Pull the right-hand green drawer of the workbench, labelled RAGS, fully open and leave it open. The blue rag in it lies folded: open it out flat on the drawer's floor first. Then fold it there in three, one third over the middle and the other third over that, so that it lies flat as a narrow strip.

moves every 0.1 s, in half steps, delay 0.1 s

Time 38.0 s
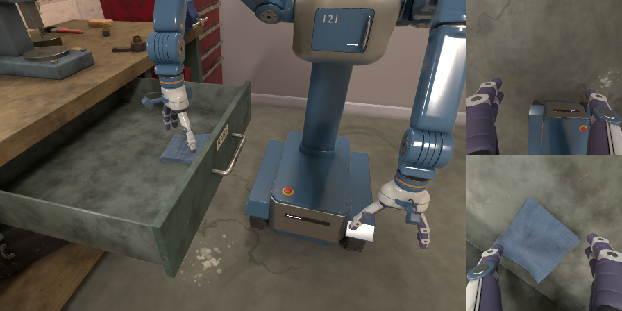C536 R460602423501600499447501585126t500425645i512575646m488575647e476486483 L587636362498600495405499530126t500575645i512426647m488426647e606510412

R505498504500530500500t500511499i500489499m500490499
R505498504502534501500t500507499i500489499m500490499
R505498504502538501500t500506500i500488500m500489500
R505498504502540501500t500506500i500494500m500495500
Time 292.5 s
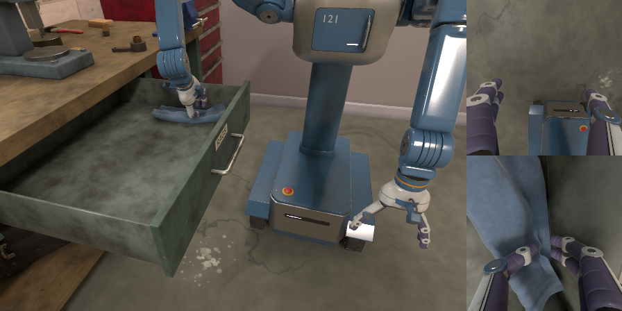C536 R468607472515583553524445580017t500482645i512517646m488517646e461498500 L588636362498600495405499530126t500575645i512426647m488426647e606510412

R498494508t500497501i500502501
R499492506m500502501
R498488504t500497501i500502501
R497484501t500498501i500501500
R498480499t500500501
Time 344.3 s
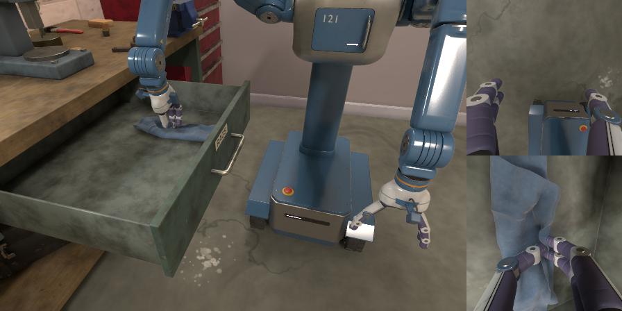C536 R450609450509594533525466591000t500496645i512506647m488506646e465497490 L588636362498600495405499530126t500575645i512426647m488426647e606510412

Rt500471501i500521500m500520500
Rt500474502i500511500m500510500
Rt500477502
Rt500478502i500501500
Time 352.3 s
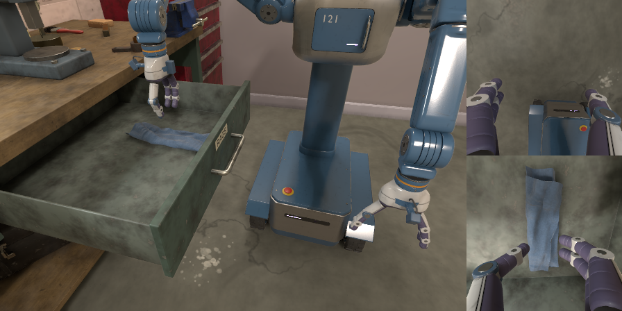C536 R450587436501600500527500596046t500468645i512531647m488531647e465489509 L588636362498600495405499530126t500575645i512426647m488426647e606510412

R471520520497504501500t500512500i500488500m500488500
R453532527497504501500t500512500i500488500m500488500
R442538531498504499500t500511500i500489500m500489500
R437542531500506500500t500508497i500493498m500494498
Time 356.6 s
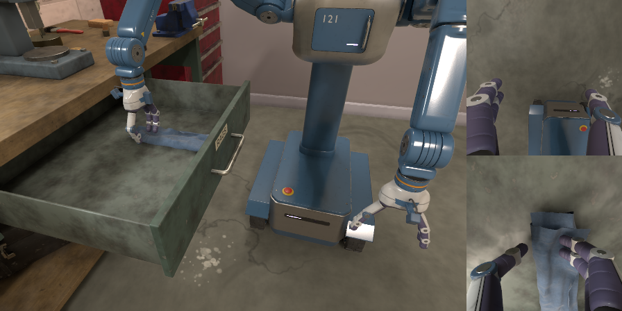C536 R432605434500600499532501595044t500468645i512529647m488530647e461498500 L588636362498600496405499530126t500575645i512426647m488426647e606510412

R546442519503496499500t500505499i500495499m500494499
R554444521503494499500t500503500i500499500m500499500
R553452520503494499500
R544462520m500501500
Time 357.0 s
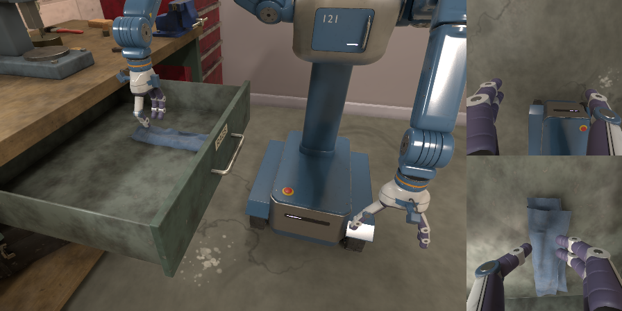C536 R441593436500600499529501596036t500472645i512526647m488526647e462493508 L588636362498600496405499530126t500575645i512426647m488426647e606510412

R526476516501498498500
hold
R502498510
hold
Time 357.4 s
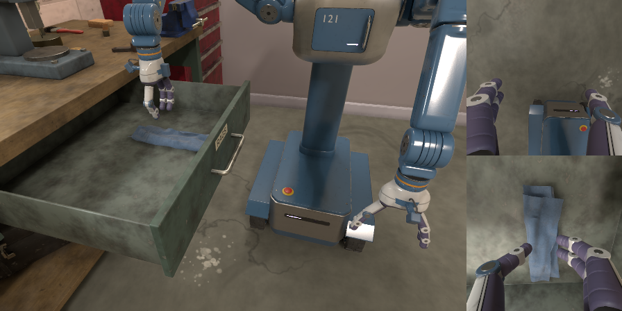C536 R446589437500600500527500596037t500472645i512527647m488527647e463492511 L588636362498600495405499530126t500575645i512426647m488426647e606510412

hold
hold
R481508513503502503500
R462520516504502506500
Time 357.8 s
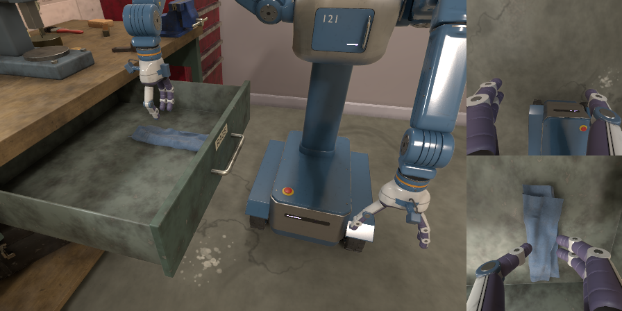C536 R445590437500600500527500596037t500472645i512527647m488527647e463492510 L588636362498600495405499530126t500575645i512426647m488426647e606510412

R443530518504504511500
R434534518505504513500
R432538519505504513500
R440540516506504511500
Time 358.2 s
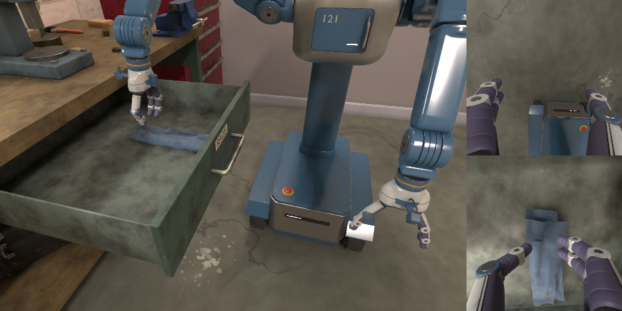C536 R431598439492600504530499595037t500472645i512527647m488527647e461497506 L588636362498600495405499530126t500575645i512426647m488426647e606510412

R458538514505502509500
R480538511
R495536511500500504500
R502530510
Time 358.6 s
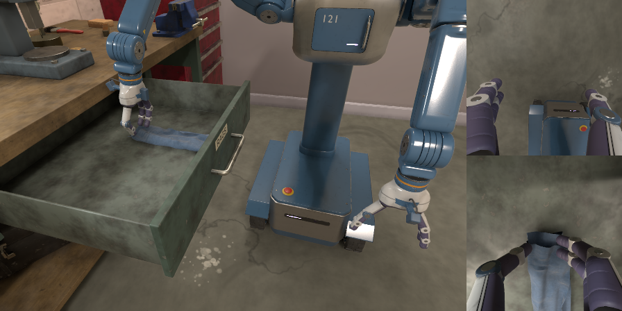C536 R425607440488599506531498595037t500472645i512527647m488527647e460500500 L588636362498600495405499530126t500575645i512426647m488426647e606510412

R502516510
R502500510
R502480510
R507464508
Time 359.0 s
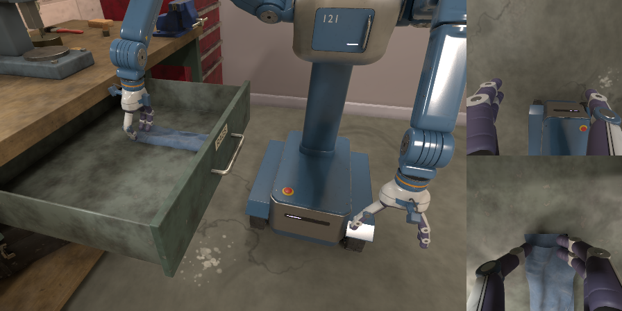C536 R425608440487599506531499595037t500472645i512527647m488527646e460501499 L588636362498600495405499530126t500575645i512426647m488426647e606510412

R530460496498500495500
R555470486497500492500
R573484476498498490500
R581492471498498490500
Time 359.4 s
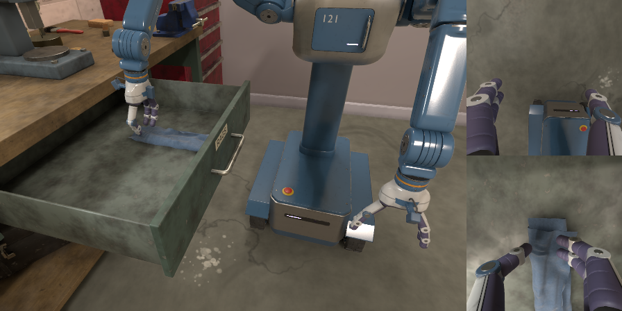C536 R432602436490599504530499595037t500472645i512527647m488527646e462497500 L588636362498600495405499530126t500575645i512426647m488426647e606510412

R587496469496498489500
R583498472496498489500
R576504478496498489500
R564510485497498492500
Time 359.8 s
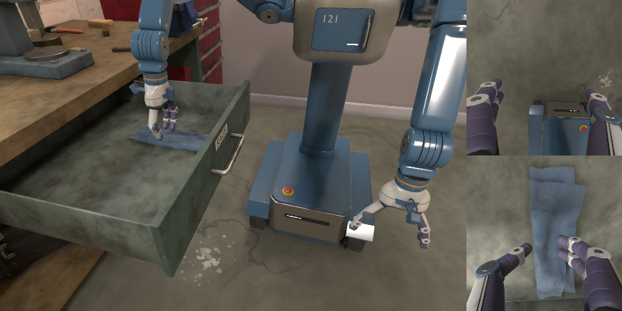C536 R449602429497600502528499596037t500472645i512527647m488527646e468491492 L588636362498600495405499530126t500575645i512426647m488426647e606510412

R541520501498498495500
R520528518
R507528528
R503522528
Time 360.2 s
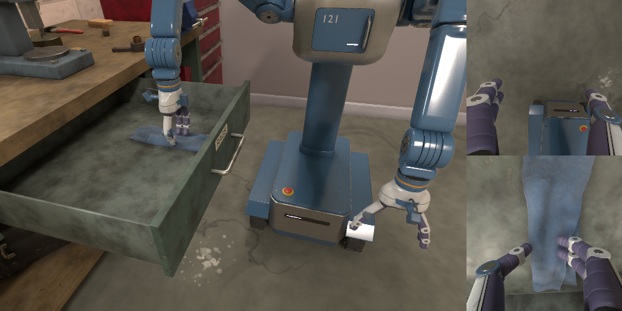C536 R457608429500600501527499596037t500472645i512527647m488527646e470490487 L588636362498600495405499530126t500575645i512426647m488426647e606510412

R502510521
R503498512
R503478508
R506458501
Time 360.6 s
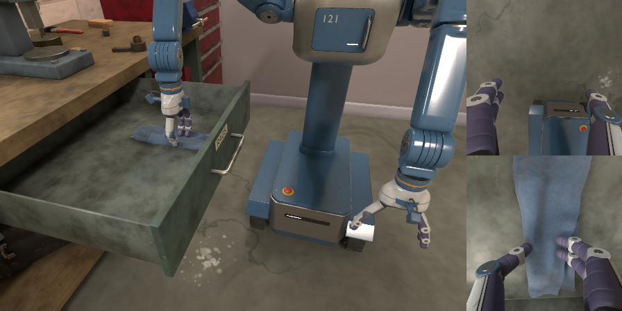C536 R457608430500600501527499596037t500472645i512526647m488527646e469491489 L588636362498600495405499530126t500575645i512426647m488426647e606510412

R526460481
R545480464
R542508475
R526526501
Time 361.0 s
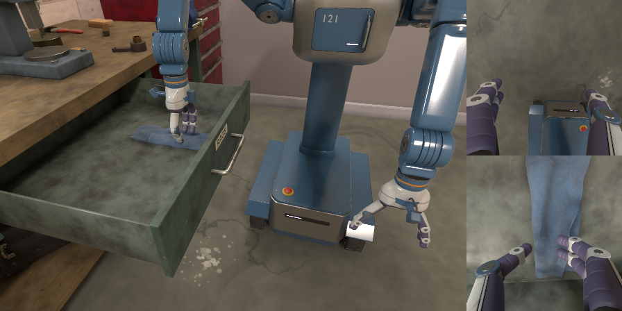C536 R464604424500600501527499596037t500472645i512527647m488527646e477485482 L588636362498600496405499530126t500575645i512426647m488426647e606510412

R513532524
R505526528
R503514521
hold
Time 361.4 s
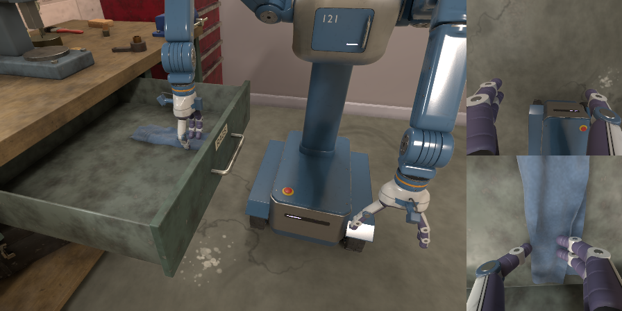C536 R466609427500600501527499596037t500472645i512526646m488526646e476487481 L588636362498600495405499530126t500575645i512426647m488426647e606510412

hold
hold
R498480508i500502500
R499460511
R503446528
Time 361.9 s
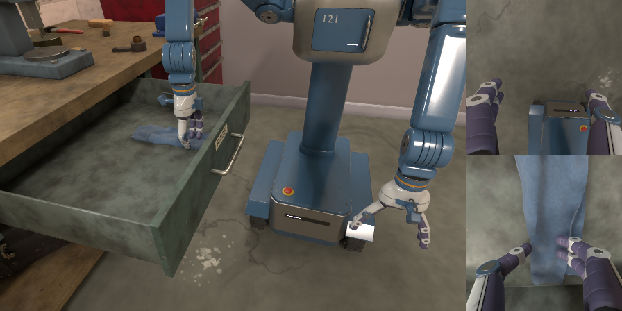C536 R466608427500600501527499596037t500472645i512526647m488526646e476487482 L588636362498600495405499530126t500575645i512426647m488426647e606510412

R507446547
R506448564i500499500
R506454573
R507460571
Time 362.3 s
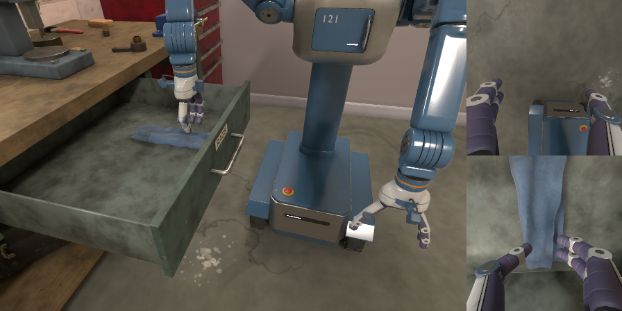C536 R468597435500600500527500596038t500472645i512527646m488527646e469485503 L588636362498600496405499530126t500575645i512426647m488426647e606510412

R507468562
R504480544
hold
hold
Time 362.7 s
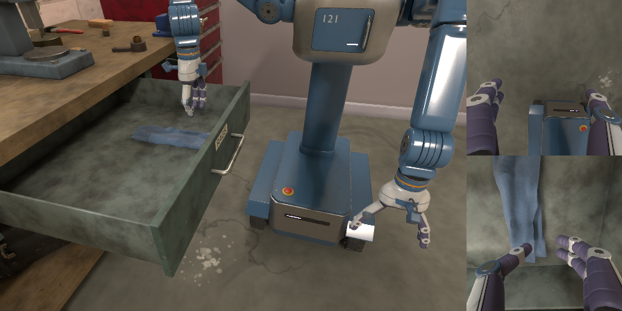C536 R469591444500600500527500596037t500472645i512527646m488527646e463491517 L588636362498600495405499530126t500575645i512426647m488426647e606510412

hold
R489508499t500512500i500488500m500488500
R479520484498500499500
R467534467t500503499i500498499m500498499
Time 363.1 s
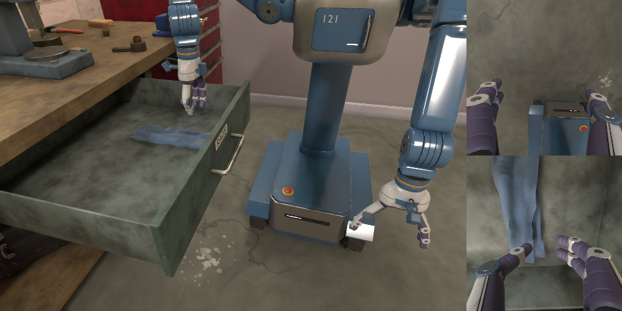C536 R468592443500600500527500596032t500475646i512524647m488524647e464490515 L588636362498600495405499530126t500575645i512426647m488426647e606510412

R462540458497502501500t500514495i500489497m500489497
R466544464t500506498i500496499m500496499
R476542476497500501500t500515494i500487496m500487496
R488536492t500496503i500501502m500501502
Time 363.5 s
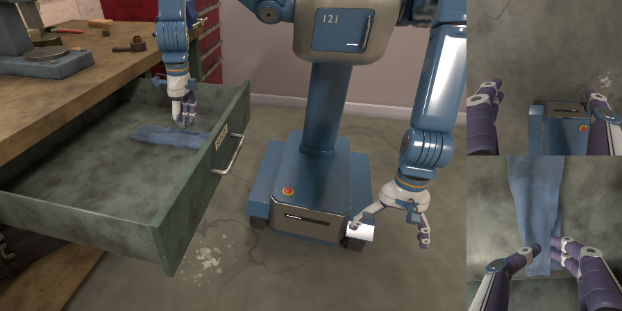C536 R461602433500600500528500596007t500489643i512513645m488513645e468488496 L588636362498600495405499530126t500575645i512426647m488426647e606510412

R497530503t500503500i500497500m500497500
R498524508t500492504i500505503m500505503
R500522509
R500512509
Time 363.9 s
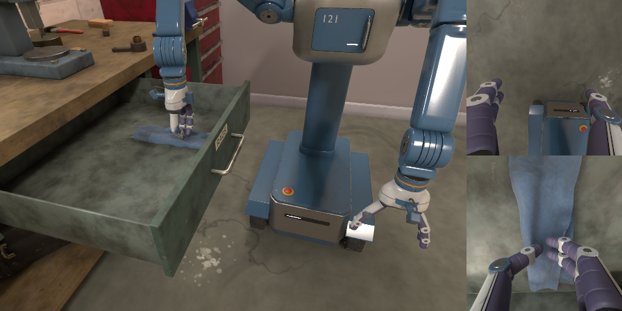C536 R460608432500600499527501596006t500488644i512512646m488512646e468491492 L588636362498600495405499530126t500575645i512426647m488426647e606510412

Ri500502500m500502500
hold
hold
R499500506t500492501i500509501m500509501
R498500504t500477500i500523500m500523500
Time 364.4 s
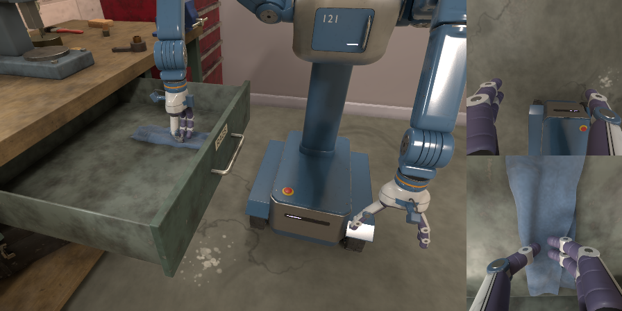C536 R460609432500600499527501596010t500486645i512513646m488513646e468491491 L588636362498600495405499530126t500575645i512426647m488426647e606510412

R497500501t500461499i500539499m500539499
R497500501t500448495i500552495m500552495
R499500502t500453494i500557490m500558490
R499500502t500480500i500545488m500545488
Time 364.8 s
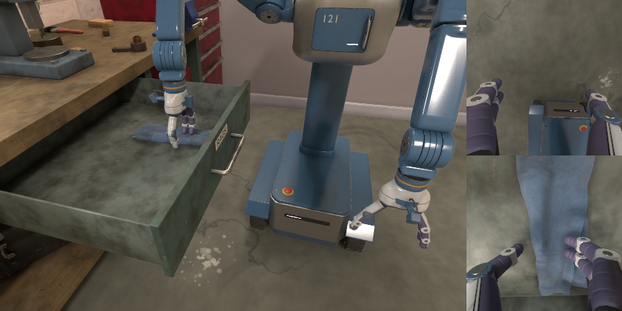C536 R459609430500600499527501596081t500449645i512548646m488548646e469491489 L588636362498600495405499530126t500575645i512426647m488426647e606510412

R498498499t500498503i500511499m500512498
R498496499i500487506m500487506
R498496499t500505502i500481509m500481509
R497496501i500486505m500486506
